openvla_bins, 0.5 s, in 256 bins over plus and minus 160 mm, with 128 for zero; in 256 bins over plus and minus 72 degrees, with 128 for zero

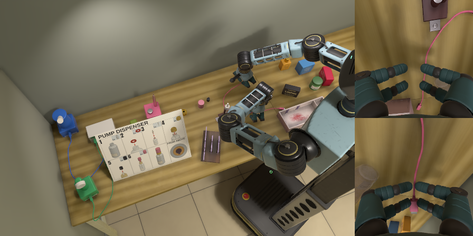R 362 -200 1684, 19 34 92, -59 -71 39, 3, tips 19 -10 109, 19 10 109, -19 13 111, -19 -13 111. L 387 -19 1600, -1 47 88, -20 -87 46, 20, tips 19 18 109, 19 -18 109, -19 -18 109, -19 18 109. Base. Camera 1472, -3 -46 -89

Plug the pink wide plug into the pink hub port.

128 128 128 128 128 128 7 128 128 128 128 128 128 128 128 127 128 128 127 123 125 140 128 129 130 36 128 127 127 128 129 127 128 129 127 128 127 127 128 128 128
